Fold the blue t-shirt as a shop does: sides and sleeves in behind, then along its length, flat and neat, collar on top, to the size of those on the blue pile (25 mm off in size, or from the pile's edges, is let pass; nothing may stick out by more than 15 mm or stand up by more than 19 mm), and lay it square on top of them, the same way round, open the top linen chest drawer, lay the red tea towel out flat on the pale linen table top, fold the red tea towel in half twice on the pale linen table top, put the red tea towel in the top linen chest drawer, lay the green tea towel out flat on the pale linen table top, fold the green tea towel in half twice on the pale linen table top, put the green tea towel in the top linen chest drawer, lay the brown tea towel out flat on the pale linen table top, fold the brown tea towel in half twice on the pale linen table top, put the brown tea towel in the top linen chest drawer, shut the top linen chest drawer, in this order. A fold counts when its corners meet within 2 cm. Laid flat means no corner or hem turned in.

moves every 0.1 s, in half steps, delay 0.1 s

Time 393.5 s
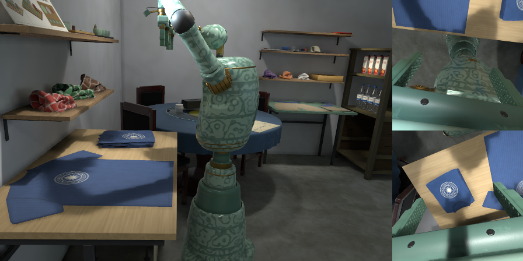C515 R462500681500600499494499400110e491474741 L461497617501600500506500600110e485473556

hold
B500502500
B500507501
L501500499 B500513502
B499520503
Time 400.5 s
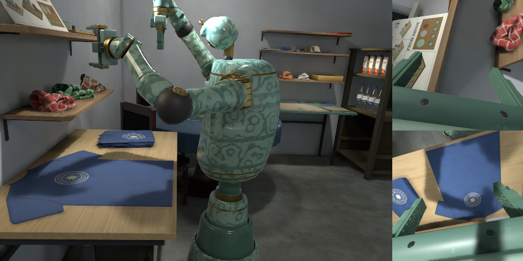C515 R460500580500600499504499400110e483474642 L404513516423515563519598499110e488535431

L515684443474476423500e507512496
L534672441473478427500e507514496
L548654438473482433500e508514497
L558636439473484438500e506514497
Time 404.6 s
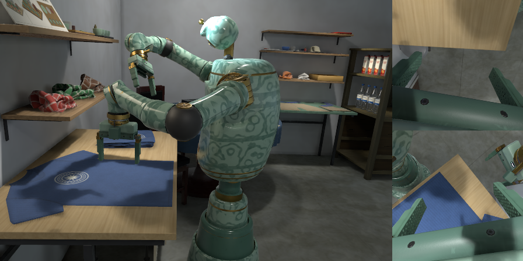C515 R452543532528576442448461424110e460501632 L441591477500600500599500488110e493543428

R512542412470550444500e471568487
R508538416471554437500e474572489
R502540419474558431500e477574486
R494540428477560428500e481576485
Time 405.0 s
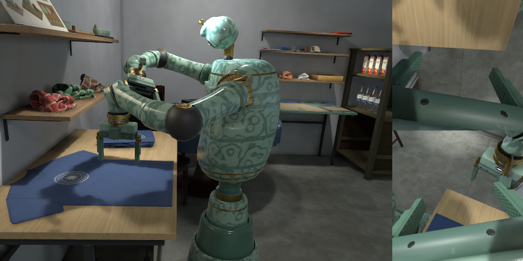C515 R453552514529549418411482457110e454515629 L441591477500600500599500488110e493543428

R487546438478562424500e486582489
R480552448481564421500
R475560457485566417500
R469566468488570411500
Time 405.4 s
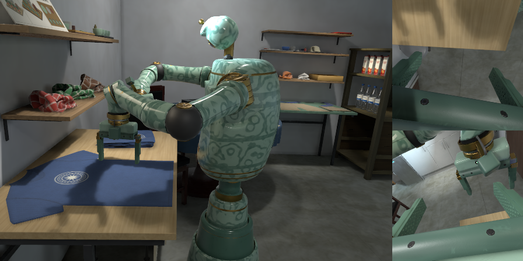C515 R449563502509526404406534501110e452532625 L441591477500600500599500488110e493543428

R464572480488572406500
R460582493487576397500e508584483
R460584504487578391500e511572480
R462584514487580389500e512566478
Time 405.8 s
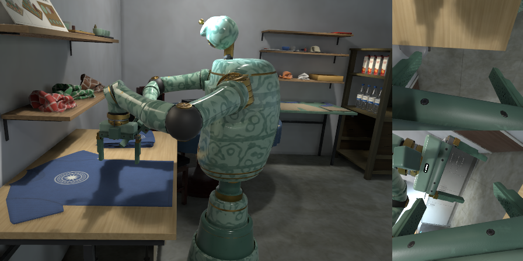C515 R441580500474524407464587533110e453548622 L441591477500600500599500488110e493543428

R468584522484580391500e514562480
R475580529483578396500e515554481
R485576533483576401500e517548483
R497576535483576407500e518544481
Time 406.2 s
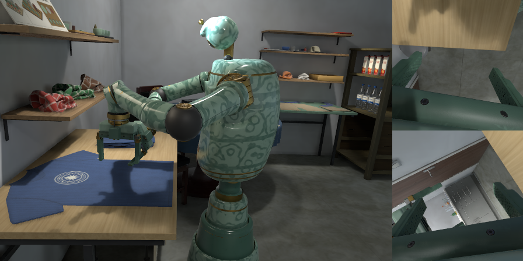C515 R436597506451544425551585517110e456560618 L441591477500600500599500488110e493543428

R505574538485576414500e518540481
R517572541488576417500e517538483
R527568542490574424500e517536483
R535564542494570431500e518534484
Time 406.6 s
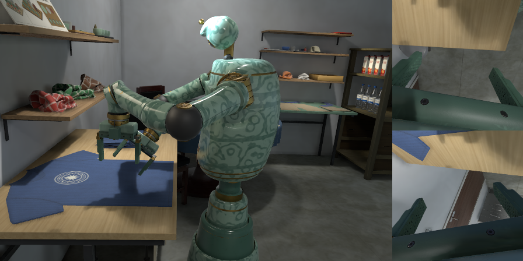C515 R439612514450569447586540470110e460568615 L441591477500600500599500488110e493543428

R542558540497568436500e518532484
R549552538500564442500e518530484
R550546537504562449500e518528484
R552538535506558453500
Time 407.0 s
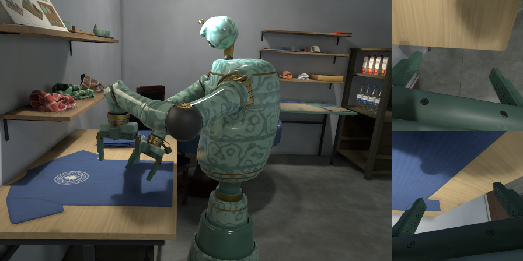C515 R449624522462587468572506431110e464575612 L441591477500600500599500488110e493543428

R553532534507554457500
R550526528508548463500
R549522527509544467500e517520488
R546516524511540471500e517520488
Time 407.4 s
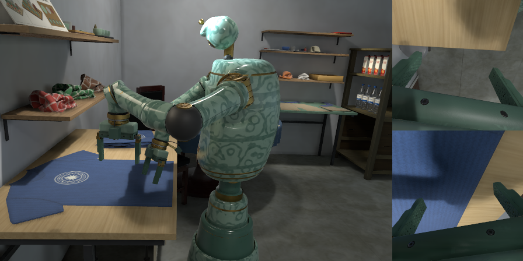C515 R460630529479596484542494410110e468580610 L441591477500600500599500488110e493543428

R543512522511536474500e515518490
R537508519509532479500e514516491
R533506518509526481500e513514493
R530506515508522486500e510510493
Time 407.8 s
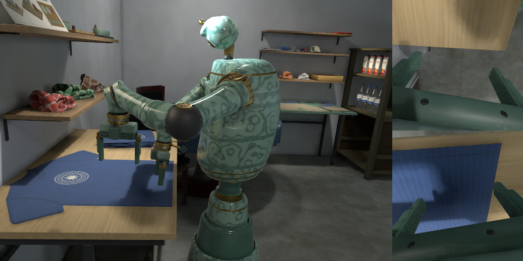C515 R468632533492599494519495402110e471583608 L441591477500600500599500488110e493543428

R524504512508518488500e508508494
R521502509507514490500e507508496
R516502507504512493500e506506497
R510500504504508496500e503504497
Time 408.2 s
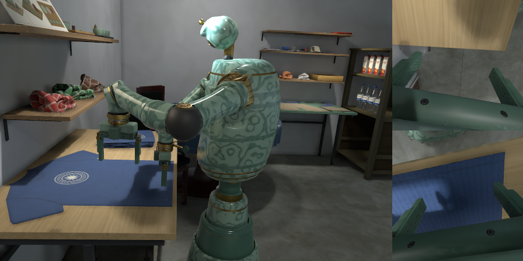C515 R472632535499600499507499400110e472585608 L441591477500600500599500488110e493543428

R506498503503504497500
hold
hold
R504512504500500500485
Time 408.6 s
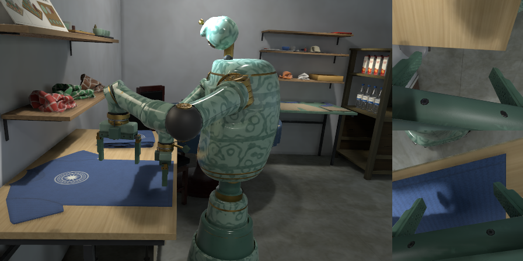C515 R473632535500600500505500400110e472585607 L441591477500600500599500488110e493543428

R509526508500500500471
R510532510
R507528507500500500486
R507526507
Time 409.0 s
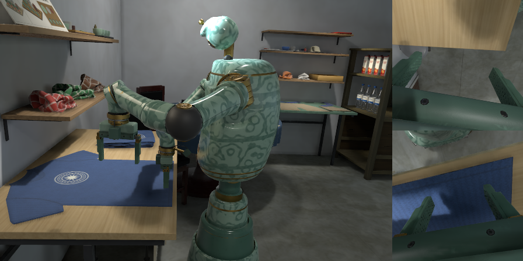C515 R475638537500600500505500400067e475588609 L441591477500600500599500488110e493543428

R506524506499500501485
R504522504
R503520503500500500500
R501520501
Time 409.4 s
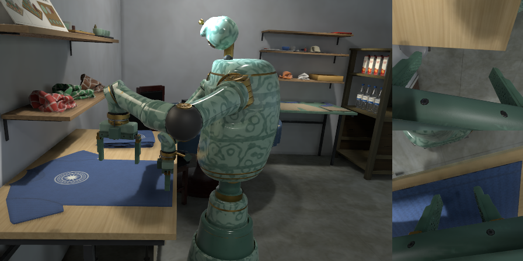C515 R476643538500600500505500400052e477590610 L441591477500600500599500488110e493543428

R500518500500500500496
R500516500
R500512500
R501508499
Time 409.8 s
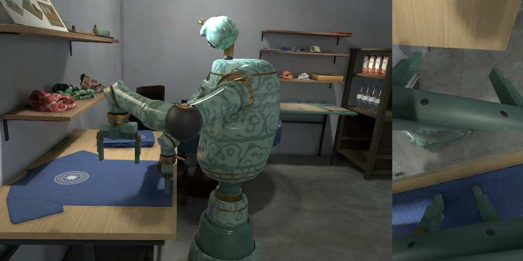C515 R476647538500600500505500400048e479592610 L441591477500600500599500488110e493543428

hold
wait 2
R500502503
R500506503
hold
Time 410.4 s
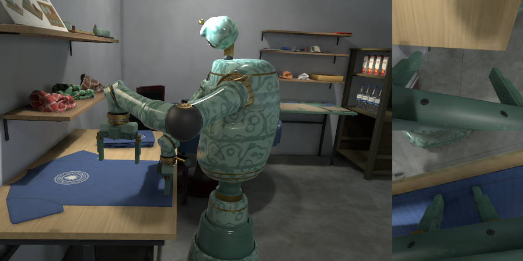C515 R476648538500600500505500400048e479592610 L441591477500600500599500488110e493543428

hold
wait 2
R501502499
R501504499
R500504500
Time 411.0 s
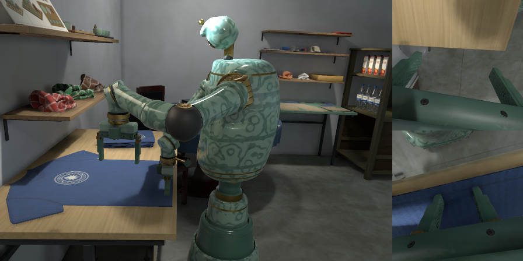C515 R476648538500600500505500400048e479592610 L441591477500600500599500488110e493543428

hold
hold
R500504500
R500506500
hold
R500506500
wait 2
R500506500499500501494
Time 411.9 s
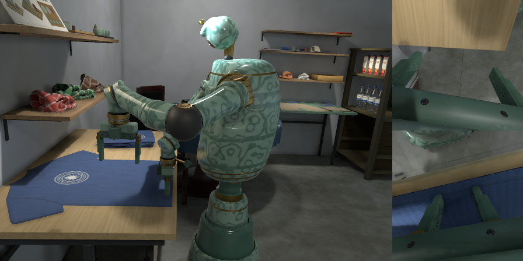C515 R476649538500600501505501400048e479592610 L441591477500600500599500488110e493543428

hold
hold
hold
R501506501499500499494
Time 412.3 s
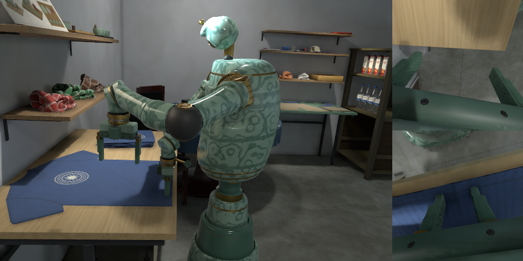C515 R475649538500600500505500400042e480592610 L441591477500600500599500488110e493543428

hold
hold
hold
R501506501500500500494
hold
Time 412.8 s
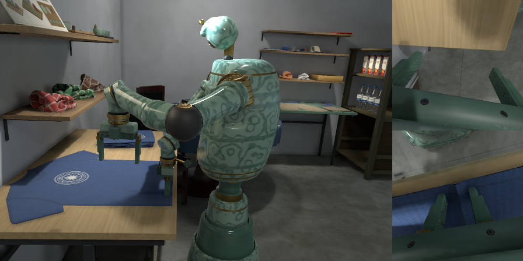C515 R475649538500600500505500400031e479592610 L441591477500600500599500488110e493543428

R501506499500500500497
hold
R501506501499502499496
hold
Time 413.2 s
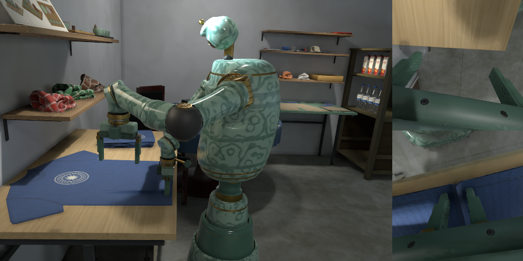C515 R475649538500600501505501400024e480592610 L441591477500600500599500488110e493543428

R501506501500500500500
hold
R501506501500500500494
hold
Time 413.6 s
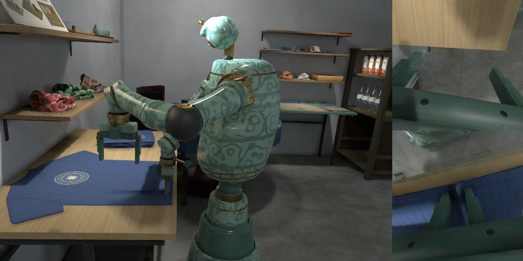C515 R475649538500600500505500400019e480592610 L441591477500600500599500488110e493543428

hold
hold
R501506501500500500493
hold
hold
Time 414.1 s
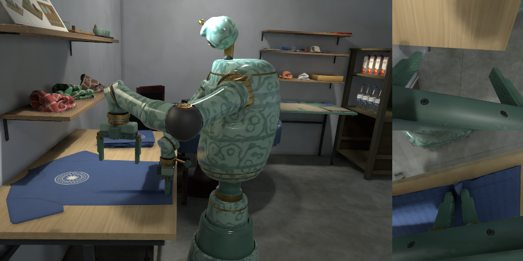C515 R475649538500600500505500400013e480592610 L441591477500600500599500488110e493543428

hold
R501504501500500500496
hold
R501506501500500500497
hold
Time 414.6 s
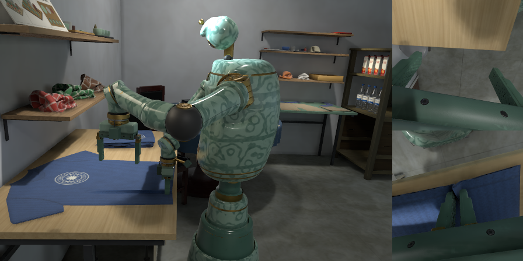C515 R475649538500600500505500400005e480592610 L441591477500600500599500488110e493543428

R501504501
hold
hold
R501504501500500500490
hold
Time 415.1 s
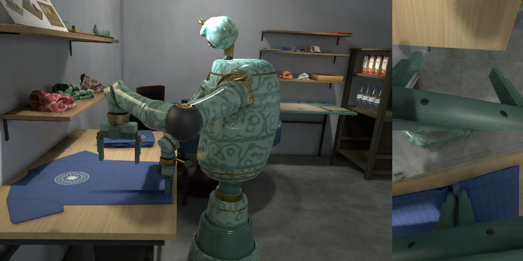C515 R475649538500600500505500400004e480592610 L441591477500600500599500488110e493543428

hold
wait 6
R501490501
R501474501
R501464501
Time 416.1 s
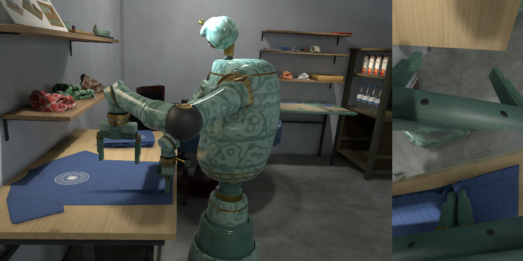C515 R476646538500600500505500400004e479592610 L441591477500600500599500488110e493543428

R501462501
R501462501
R500464500
R500478500
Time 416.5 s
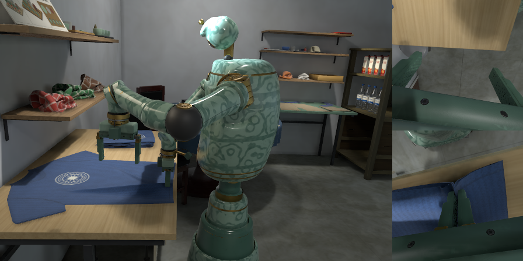C515 R476638538499600500505500400004e475589610 L441591477500600500599500488110e493543428

hold
R503498500
hold
hold
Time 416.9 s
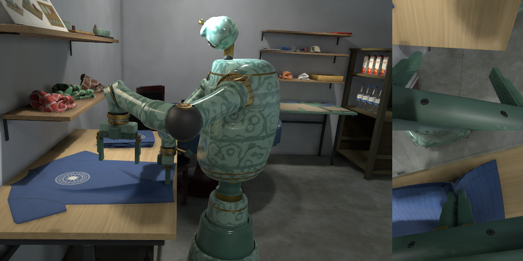C515 R476637538500600500505500400004e475588610 L441591477500600500599500488110e493543428

R500500500
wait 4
R497482506499496499500 L496500504500504500500
R495466511499490499500e488488510 L489500509500508500496
R495458514500488500500e483482509 L485502510500510500500
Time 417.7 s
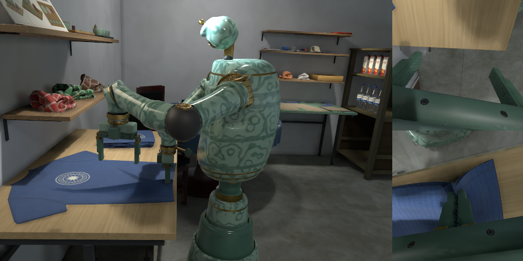C515 R475634539500600499508499400004e473587611 L440591477500600500599500485106e492543429

R493458516501488501500e479478508 L486502509500508500500
R495458514500488500500 L486502506500508500500
R495458514500488500500 L485500507499508501496
R495458514501488499500 L486500509499510501500
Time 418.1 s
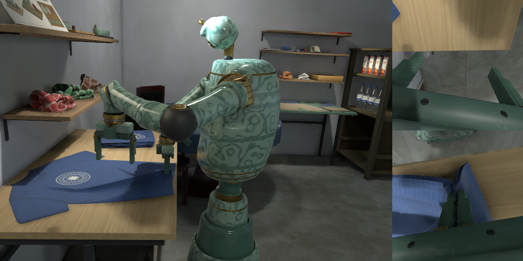C515 R473625542500600499517499401004e469582614 L436592479500600500598500479102e489544431

R495458514501488499500 L486502509500510500500
R496458516500488500500 L486502509501508501500
R496456516500488500500 L486502509501508501495
R496456518500488500500e482470510 L486502509500508500500
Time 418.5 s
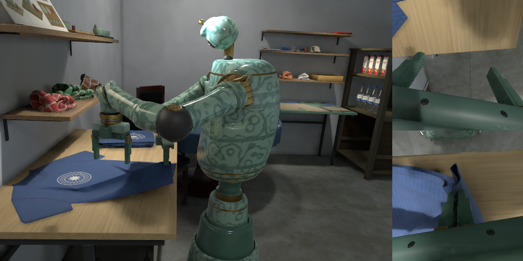C515 R472616545500600499525499403004e464575616 L433592481500600500596500472097e486545433

R496458518501488499500e483470509 L486502509500508500500
R498456517501488499500e480466509 L486500509500508500500
R499456516501488501500e480464509 L486500509500510500496
R498456517501488501500 L485502507499510501500
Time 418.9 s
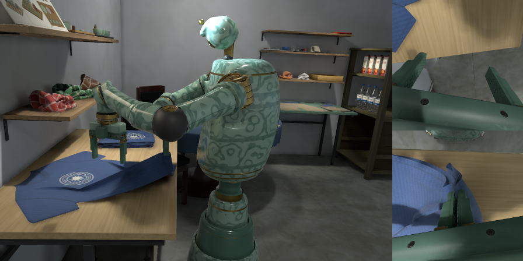C515 R472607549500600500533500406004e460568618 L430593483501600500594500466093e484546436

R499456518500488500500 L486502509499508501500
R502454518500488500500 L486502509500508500500
R502454518500490500500 L486500509500508500496
R499456518501492499500e488464513 L487500507500508500500
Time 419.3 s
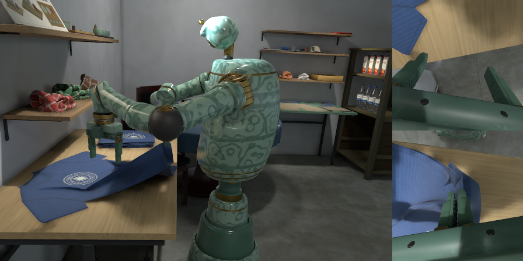C515 R471597552499600500541500409004e456559621 L427594484501600500592499460089e481547438

R501456520501492499500e489466512 L486500506501508501500
R501454520500490500500 L485502507501508501500
R501454520500490500500 L486502509499510501496
R501454520501492499500 L486502509499510501500
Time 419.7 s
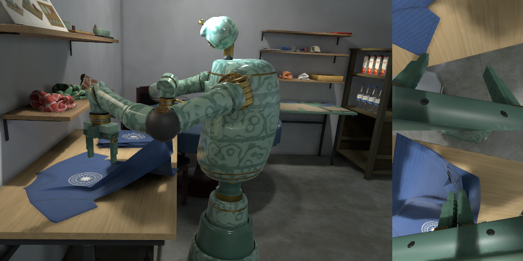C515 R471588557500600499547500412004e454551625 L423594486500600500589500454085e479548441

R501454520500492500500 L486502509500508500500
R502454521500492500500e496462516 L486502509500508500500
R502454521500490500500e499464513 L486500509500508500496
R502452521501490501500e498460514 L486500509500508500500
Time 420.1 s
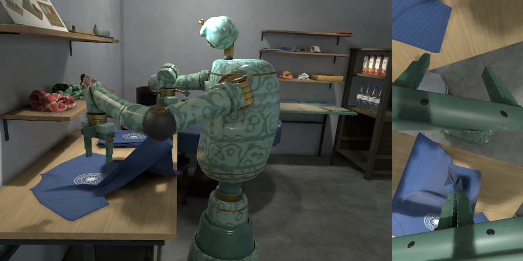C515 R471578561500600499552499415004e453543628 L420595488501600500586500449081e476549444

R502452521501492501500e499456516 L487502507500508500500
R502454521501492499500e501448523 L487502507499508501500
R502454521501490499500e503442525 L486500509500510503495
R503452523500490500500 L486502509501510501500
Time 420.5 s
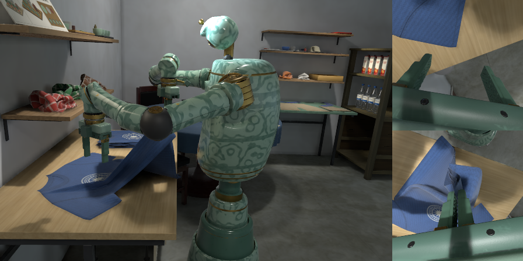C515 R471568565500600500558500418004e453532633 L417595489500600500582500443076e474549446

R503452523500492500500 L486502509500508500500
R503452523500492500500 L486502509500508500500
R503452525501492499500e515444528 L485500507500508500496
R505452524501490499500 L486502509500508500500
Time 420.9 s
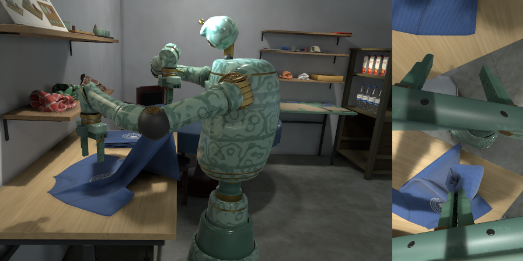C515 R471558570500600500562500422004e455522638 L414596491501600500579500438072e472550450

R505450524500490500500 L487500507499508501500
R505450524500492500500e523446528 L487502507499510501500
R505454524500492500500e528444529 L487500507500508500500
R503470514e519464518 L492500506
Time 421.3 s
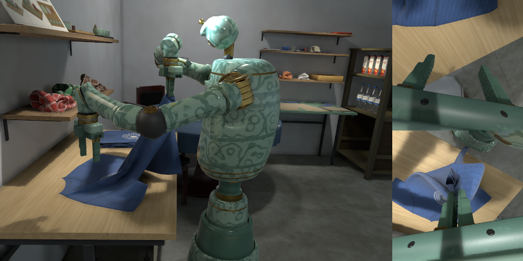C515 R472547575500600499567500426004e460510644 L411596493501600500574499433072e470550453

L497500503501502501497
R501498499 L500498500500500503497
L501500499500500500500
hold
